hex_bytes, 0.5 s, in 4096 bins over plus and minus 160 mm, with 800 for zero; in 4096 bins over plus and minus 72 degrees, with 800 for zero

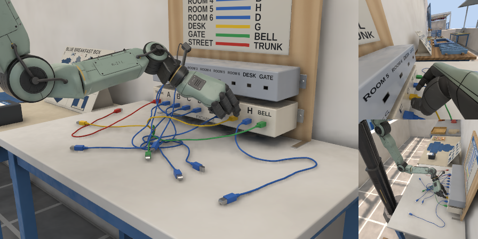R 138 272 1039, 53 74 40, 63 -3 -78, 12, tips 19 35 148, 20 79 150, 9 53 79, -13 50 71. Base. Camera 366, 0 27 96, 100 2 0

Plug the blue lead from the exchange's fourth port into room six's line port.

6AB6F058C7DE61C732DE47FF80E8017FA7EE8047F47FD8518017F2841800800800
